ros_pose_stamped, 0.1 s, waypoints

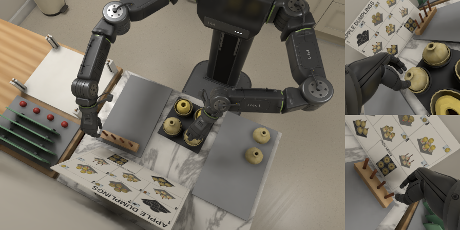R 716 -288 111, 0 0 -100, 94 35 0, 9, tips 13 24 104, 13 55 106, 6 36 62, -9 34 55, -18 33 50. L 557 57 97, 0 0 -100, -94 34 0, 26, tips 13 -20 105, 20 -59 106, 5 -59 106, -8 -33 54, -18 -33 49. Base. Camera 839 145 1017, -31 -20 -93, -44 90 -5
right_pose: {position: {x: 0.7160, y: -0.2885, z: 0.1105}, orientation: {x: 0.572, y: 0.820, z: -0.001, w: 0.000}}
right_gripper: {position: 0.0086}
right_thumb: {thumb_x: 0.0133, thumb_y: 0.0242, thumb_z: 0.1041}
right_index: {index_x: 0.0125, index_y: 0.0548, index_z: 0.1055}
right_middle: {middle_x: 0.0057, middle_y: 0.0361, middle_z: 0.0618}
right_ring: {ring_x: -0.0086, ring_y: 0.0341, ring_z: 0.0553}
right_little: {little_x: -0.0177, little_y: 0.0332, little_z: 0.0500}
left_pose: {position: {x: 0.5571, y: 0.0573, z: 0.0971}, orientation: {x: -0.576, y: 0.818, z: 0.000, w: 0.000}}
left_gripper: {position: 0.0264}
left_thumb: {thumb_x: 0.0125, thumb_y: -0.0197, thumb_z: 0.1046}
left_index: {index_x: 0.0205, index_y: -0.0586, index_z: 0.1055}
left_middle: {middle_x: 0.0052, middle_y: -0.0588, middle_z: 0.1055}
left_ring: {ring_x: -0.0082, ring_y: -0.0330, ring_z: 0.0535}
left_little: {little_x: -0.0177, little_y: -0.0325, little_z: 0.0486}
base: {forward: 0.0000, left: 0.0000, turn_left: 0.000}

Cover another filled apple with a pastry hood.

right_pose: {position: {x: 0.7156, y: -0.2883, z: 0.1111}, orientation: {x: 0.569, y: 0.822, z: 0.000, w: 0.001}}
right_gripper: {position: 0.0096}
right_thumb: {thumb_x: 0.0136, thumb_y: 0.0246, thumb_z: 0.1042}
right_index: {index_x: 0.0127, index_y: 0.0552, index_z: 0.1054}
right_middle: {middle_x: 0.0057, middle_y: 0.0361, middle_z: 0.0619}
right_ring: {ring_x: -0.0086, ring_y: 0.0338, ring_z: 0.0545}
right_little: {little_x: -0.0182, little_y: 0.0333, little_z: 0.0492}
left_pose: {position: {x: 0.5496, y: 0.0916, z: 0.1091}, orientation: {x: -0.574, y: 0.819, z: 0.001, w: -0.001}}
left_gripper: {position: 0.0270}
left_thumb: {thumb_x: 0.0124, thumb_y: -0.0196, thumb_z: 0.1047}
left_index: {index_x: 0.0204, index_y: -0.0587, index_z: 0.1055}
left_middle: {middle_x: 0.0052, middle_y: -0.0598, middle_z: 0.1055}
left_ring: {ring_x: -0.0083, ring_y: -0.0332, ring_z: 0.0542}
left_little: {little_x: -0.0173, little_y: -0.0324, little_z: 0.0492}
base: {forward: 0.0006, left: 0.0007, turn_left: 0.000}
